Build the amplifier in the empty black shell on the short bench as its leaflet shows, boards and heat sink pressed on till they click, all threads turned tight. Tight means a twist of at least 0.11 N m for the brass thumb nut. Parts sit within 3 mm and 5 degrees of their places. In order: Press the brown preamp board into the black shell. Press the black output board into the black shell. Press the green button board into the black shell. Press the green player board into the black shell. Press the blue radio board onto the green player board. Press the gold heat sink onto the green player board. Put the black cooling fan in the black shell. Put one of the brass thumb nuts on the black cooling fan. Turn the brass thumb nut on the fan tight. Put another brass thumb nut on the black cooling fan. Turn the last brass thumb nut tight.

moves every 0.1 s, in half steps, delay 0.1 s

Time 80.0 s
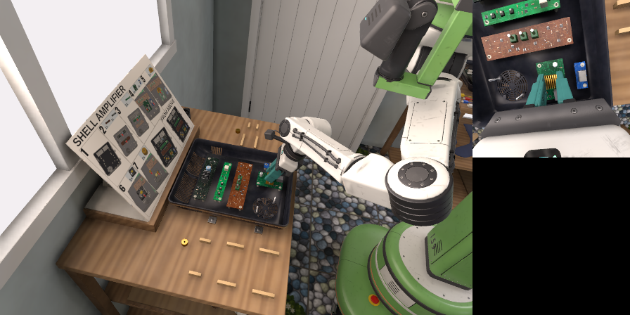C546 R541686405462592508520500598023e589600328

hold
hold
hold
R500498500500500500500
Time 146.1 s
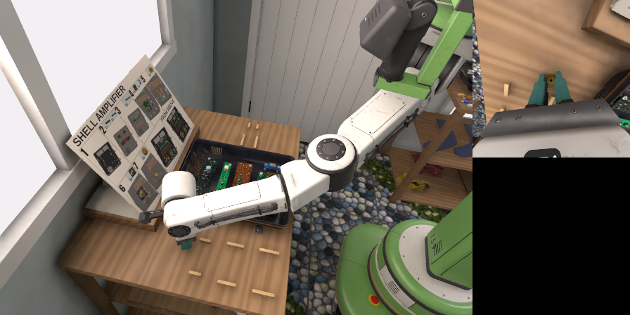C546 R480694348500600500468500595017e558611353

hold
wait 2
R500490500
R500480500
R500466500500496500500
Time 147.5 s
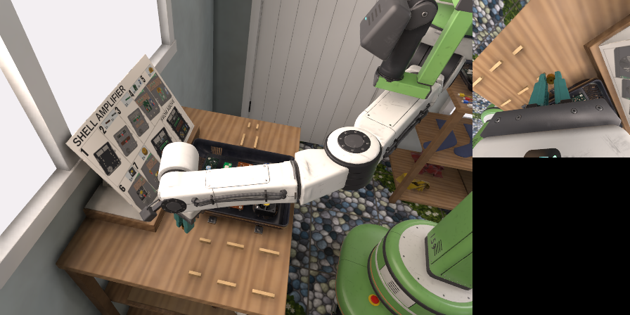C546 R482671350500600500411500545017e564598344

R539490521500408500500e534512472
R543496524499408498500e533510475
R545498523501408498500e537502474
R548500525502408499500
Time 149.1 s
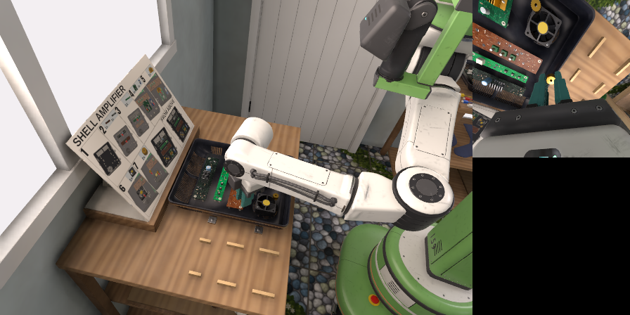C546 R521670370500600501562500422017e593608329

R541504522500408500500e525512493
R538510519499408498500e522520498
R531518517501412498500e521532503
R520528511500424500500e519540508
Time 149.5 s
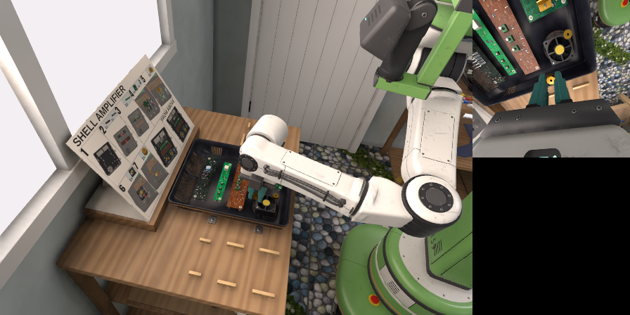C546 R529672375500600501597500477017e598612328

R512536507500438500500e515538509
R505536505500456500500
R502530501500470500500
R500522500
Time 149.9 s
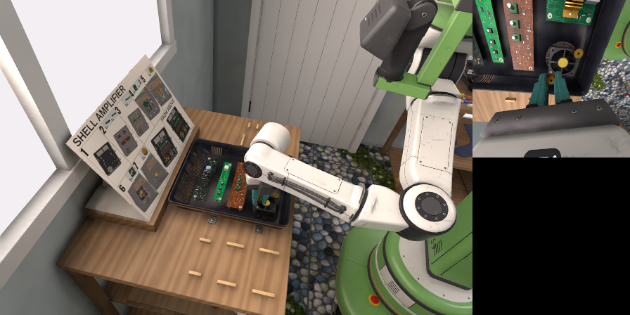C546 R531679376500600501599500512017e600619330

R499514498500496500500
hold
hold
hold
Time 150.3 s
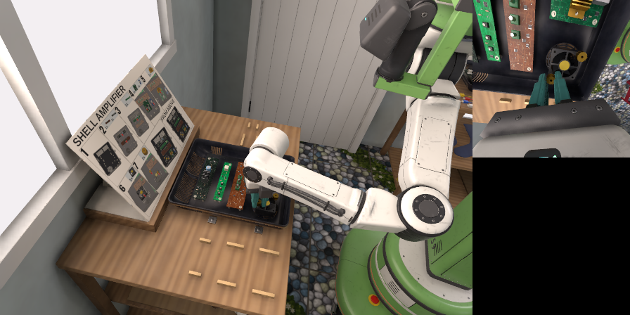C546 R531681375500600501599500514017e600621331

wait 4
R501502502
R501506502
R500510500
R500510500
R500510500
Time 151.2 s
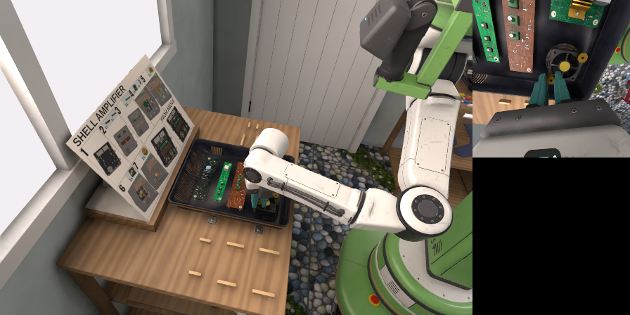C546 R531683375500600501599500514017e600621331

R500510500
R502510499
R500500500
R500496500
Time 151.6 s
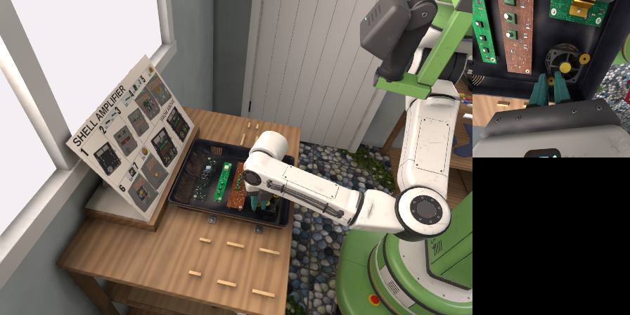C546 R531685375500600501599500514017e601622331

hold
hold
hold
hold
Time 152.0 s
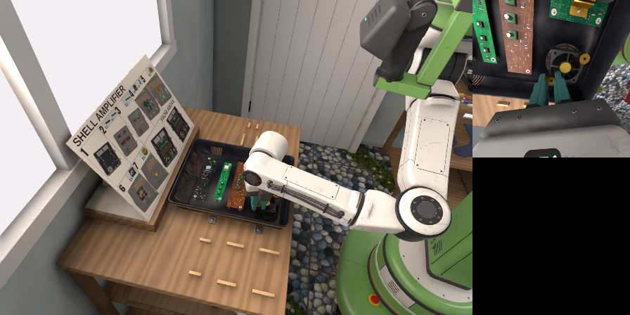C546 R531684375500600501599500514017e601622331

R501500502500506500500
R501500502501546502500
R500498500501588502500
R500498500500610500500e488460487
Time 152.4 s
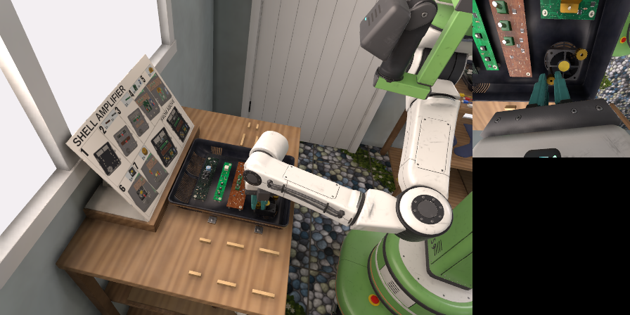C546 R531684375499600501598501481017e600620330

R500500500500612500500
R500500500500614500500e487460489
R500498500501614502500
R500498500501614502500
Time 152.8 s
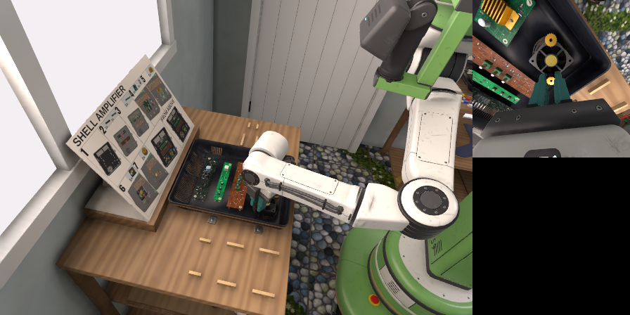C546 R531684375500600501552501415017e597611328

R500498500500614500500e486468495
R501500502498614501500
R500500500499614502500e489470497
R500500500501614502500
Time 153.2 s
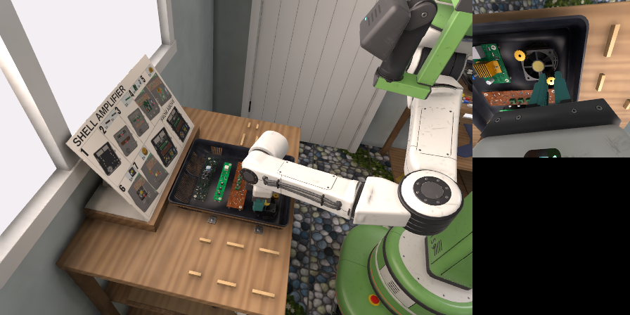C546 R531684375500600501472500404017e595605327

R500498500500614500500e489470497
R500498500500614500500
R500498500500614500500
R500500500501612502500e488474501
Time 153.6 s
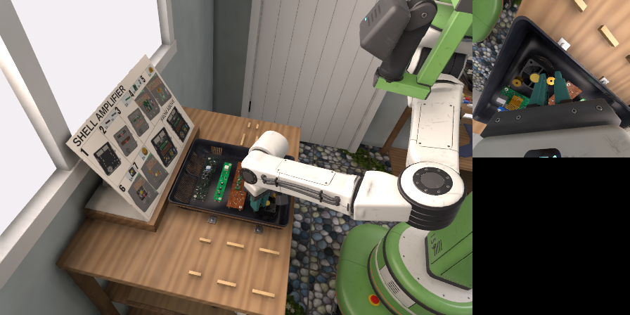C546 R531684375500600501410501457017e593600327

R500500500501612502500
R501498502501614502500
R500498500501614502500
R500498500501614502500e492476500
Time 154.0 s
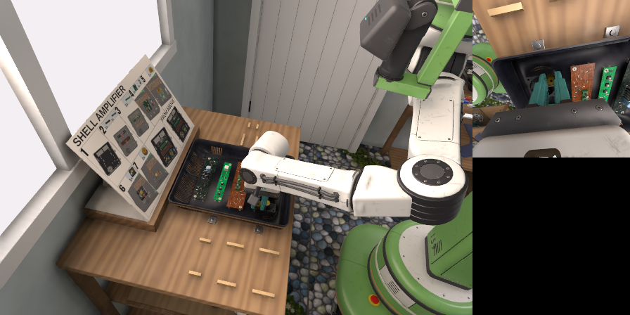C546 R531684375500600501407499538017e591596327

R500500500498614501500
R500500500498614501500
R500500500501614502500
R500498500501614502500
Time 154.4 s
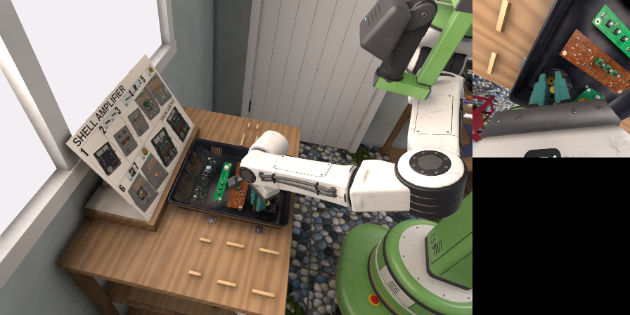C546 R531684375500600501466499594017e589592327

R501498502500608500510
R502500501500568500507
R500500500500526500500
hold
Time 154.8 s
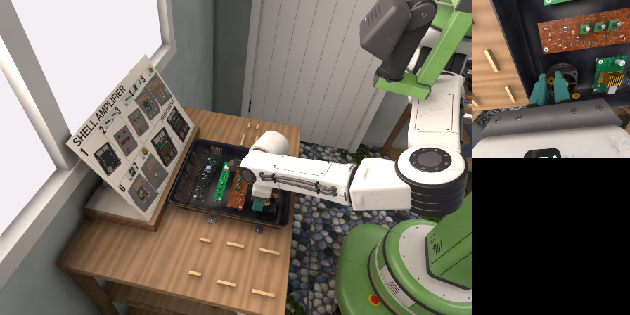C546 R531684375500600501517499599022e589591327

hold
hold
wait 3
R502500499500454500500
R502500499500406500500
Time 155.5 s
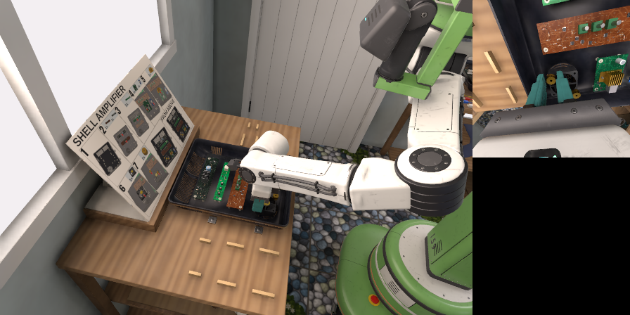C546 R531684375500600501514499599024e589591327

R501498502502386499500
R499498502500386500500
R500500500499386498500e504518501
R500500500499386498500
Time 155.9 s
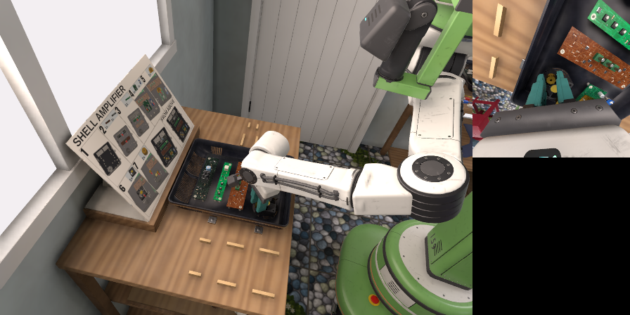C546 R531684376500600501437499578024e591596327

R499500498500386500500e506516500
R500500500500386500500
R502498499500386500500
R501500502500386500500e510520499
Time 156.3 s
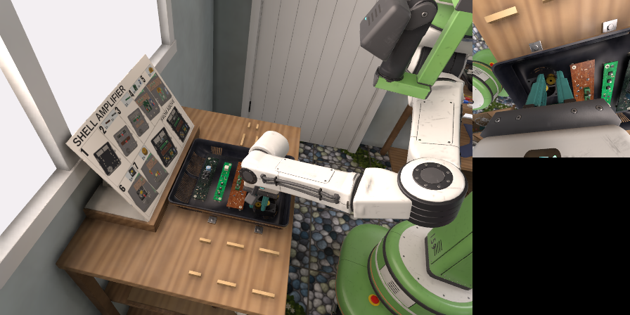C546 R531684375500600501400500505024e593601327

R500500500499386498500
R500500500501386498500
R500500500502386499500
R500500500500386500500e513524501
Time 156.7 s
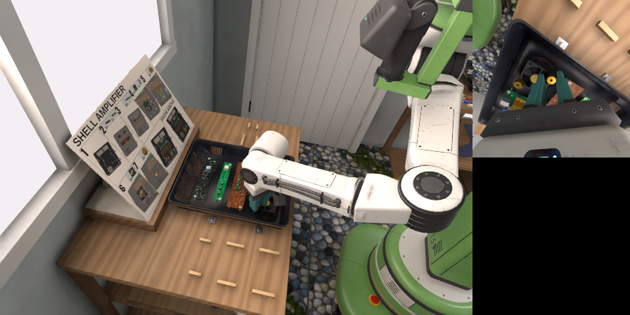C546 R531684375500600501430501429024e596606327

R501498502499388498500
R501498502499388498500
R500500500500386500500e512530505
R502500499500386500500
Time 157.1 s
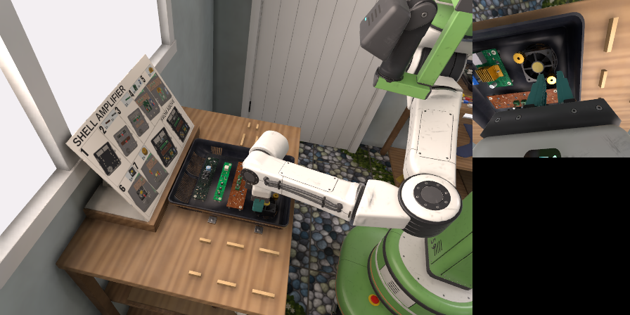C546 R531684376500600501505501400024e598612328

R500500500499386498500
R500500500499386498500e511536510
R500500500500386500500
R500498500500386500500e515536510
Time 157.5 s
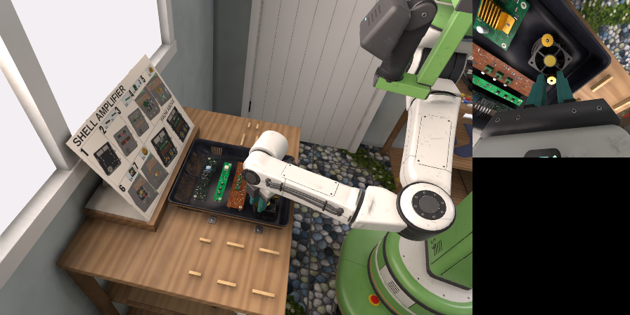C546 R531684375500600501578500437024e600620330

R501500502502386499500
R500500500500386500500e510538516
R500500500499386498500
R500500500499386498500
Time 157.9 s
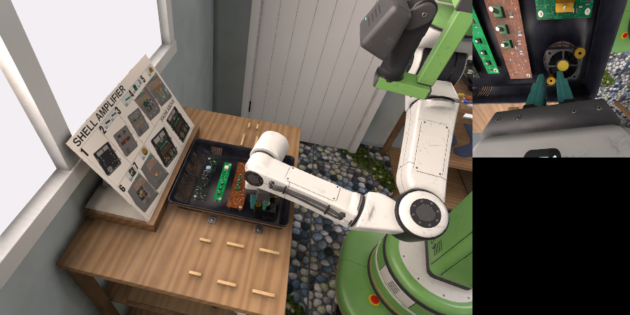C546 R531684375500600501599500515024e602629334

R500500500500386500500e510544524
R500500500500394500500
R500498500500432500500
hold
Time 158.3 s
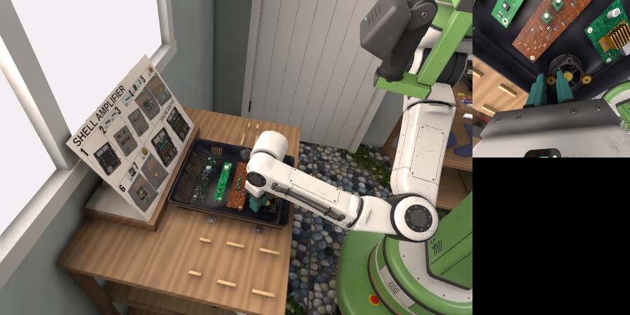C546 R531684376500600501559499580024e604637339

hold
R500500500500500500484
hold
hold
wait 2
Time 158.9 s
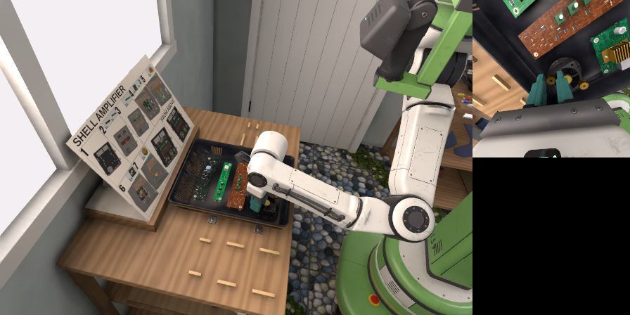C546 R531684376500600501555499583022e604637339

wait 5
R502500501
hold
hold
R502500501500546500500e494476485
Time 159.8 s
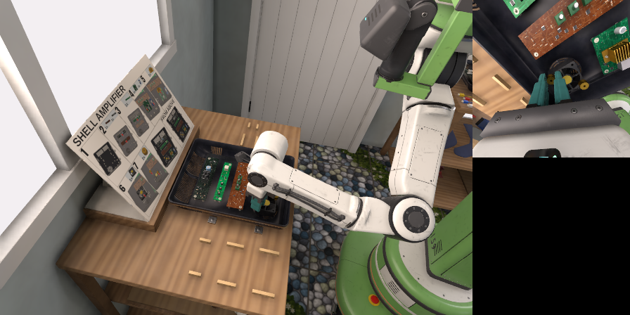C546 R530684375499600501555499583017e605637339

R502500501500594500500
R502500501498614501500e489452474
R502500501498614501500
R500500500500614500500e486454479
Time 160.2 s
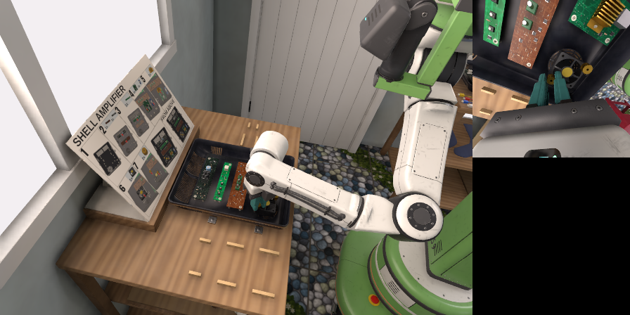C546 R531684376500600501597500524017e603628334

R500500500500616500500
R500500500498616501500e487456483
R501500502499614502500
R501500502501614502500e488460487
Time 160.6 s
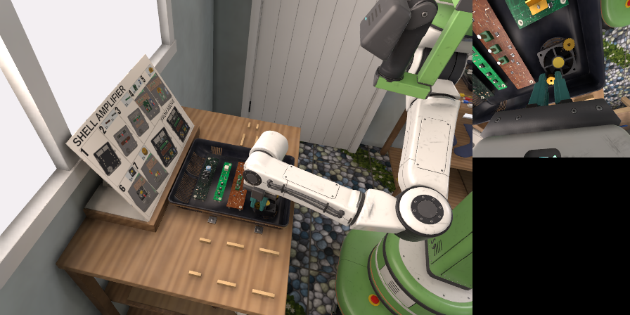C546 R531684375500600501582501443017e600619330

R501500502500614500500
R500500500500614500500
R501500502501614502500e488464493
R501500502501614502500
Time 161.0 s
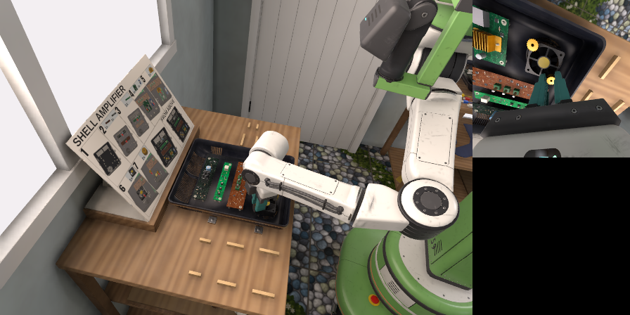C546 R531684375500600501513501401017e597612328

R501500502501614502500
R499500502500614500500
R499500502500614500500e486468495
R499500502501614502500
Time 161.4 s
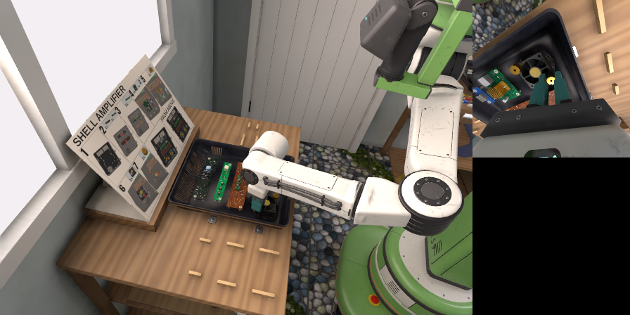C546 R531684375500600501435501424017e595605327

R501500502501614502500
R501500502501614502500e489472499
R501500502501614502500
R501500504501614502500
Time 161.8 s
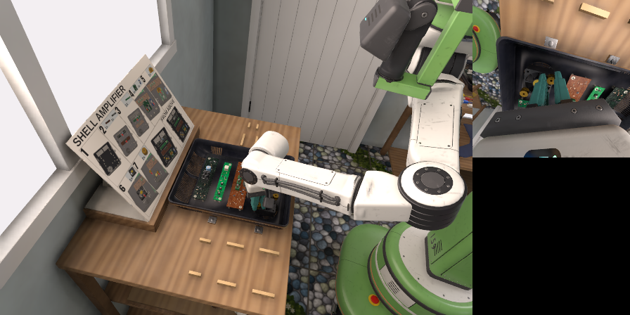C546 R531684375500600501400500497017e592599327

R501500504501614502500
R501500504501614502500e490476501
R501500504500614500500
R501500504500616500500
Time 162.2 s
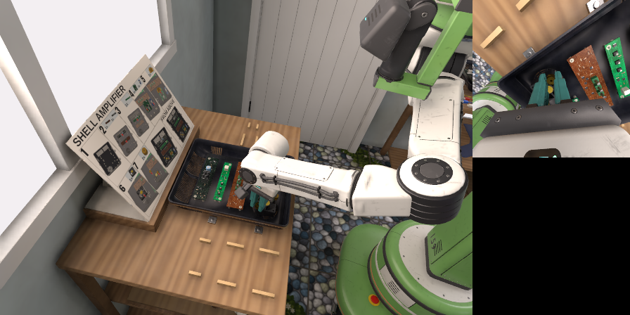C546 R531684375500600500431500572017e590595327

R501500504501616502500
R501500502500614500500
R502500501500606500510e492484502
R502500501502568499507
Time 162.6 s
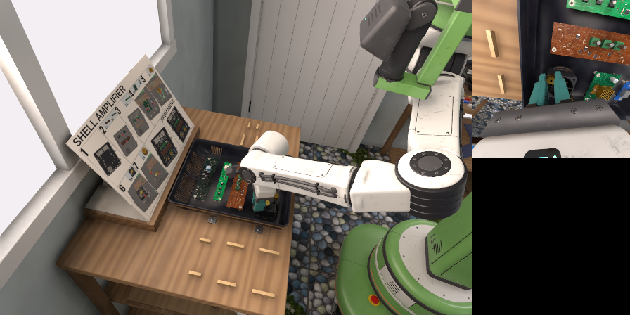C546 R530684375500600500506500600017e589592327

hold
hold
R502500501500500500500
hold
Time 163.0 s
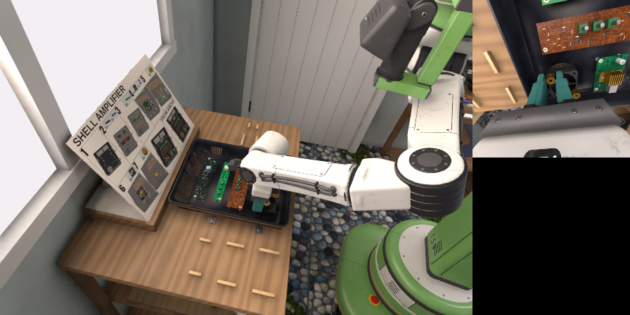C546 R531685376500600501517499598024e589591327

R500498500
hold
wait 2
R500500500500452500500
R500500500500406500500e506512498
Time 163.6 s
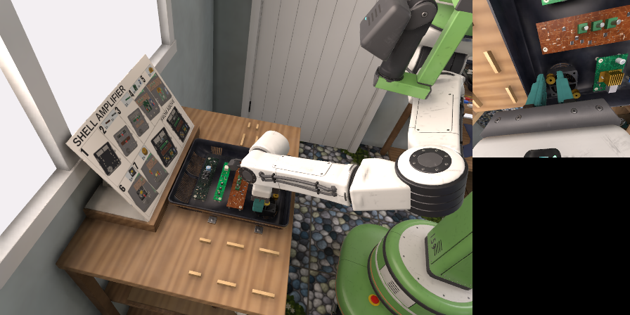C546 R531684376500600501514499599024e589592327

R500500500500388500500
R500498500500388500500
R500500500501386498500e510518497
R501500502502386499500
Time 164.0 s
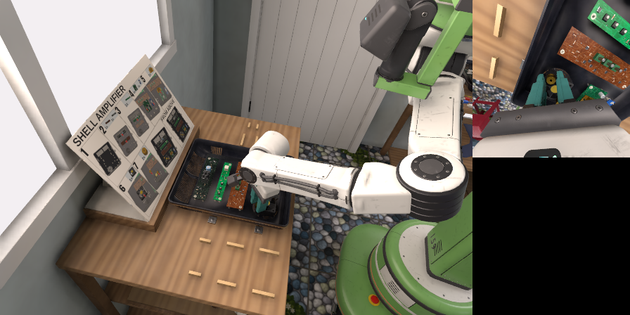C546 R531684376500600501437499578024e591596327

R500500500499386498500
R500500500499386498500e504516501
R500500500500386500500
R502498499500386500500
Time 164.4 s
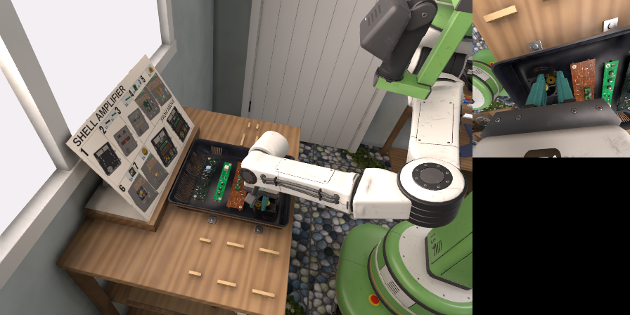C546 R531685376500600501400500505024e593600327

R500500500499386498500
R500500500499386498500e507522502
R501500502500386500500
R500498500500386500500
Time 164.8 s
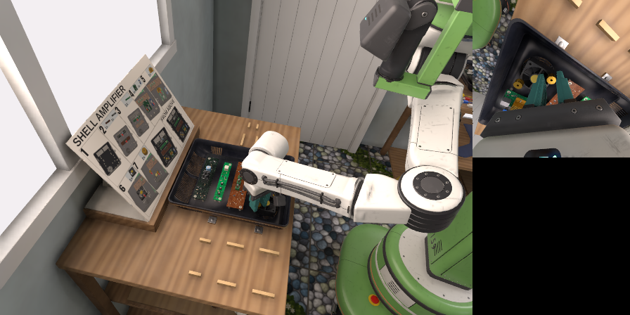C546 R531684376500600501429500429024e595605327

R500500500501386498500e509528504
R500500500499386498500
R500500500500386500500
R501498502500386500500e512530505
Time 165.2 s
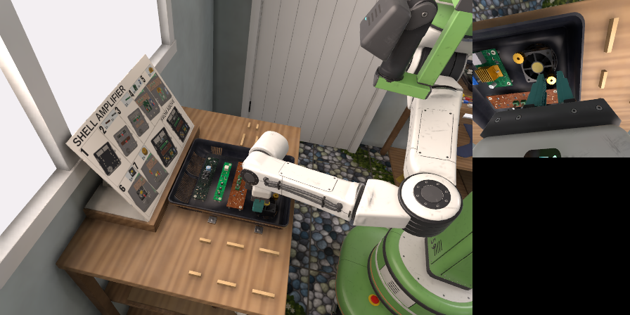C546 R531684376500600501505501400024e597612328

R500500500499386498500
R500500500499386498500
R500500500500386500500e513536511
R500498500500386500500
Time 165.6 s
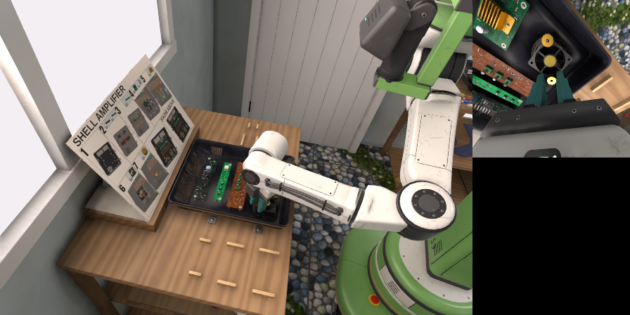C546 R531684376500600501578500437024e600619330

R500500500500386500500e512538513
R502500499500386500500
R502500501500386500500e511540518
R500500500500386500500
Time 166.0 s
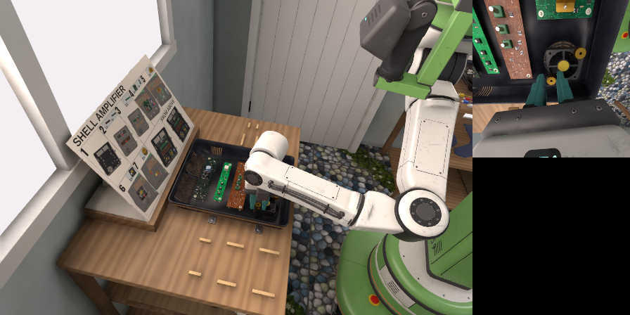C546 R531684376500600501599500516024e602628333

R498500501500386500500e508544523
R500500500502394499500
R500500500500434500500
R500500500499474498500
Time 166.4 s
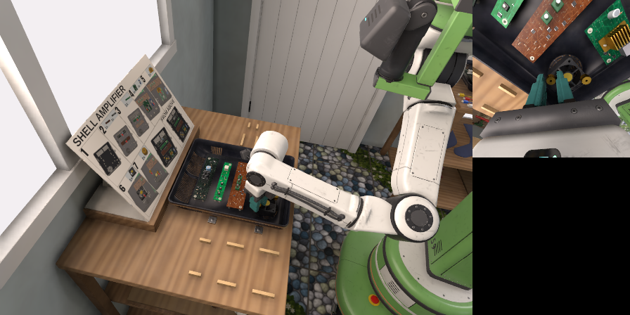C546 R531685376499600501559499580024e604636338

hold
R500498500500500500484
hold
R500500500
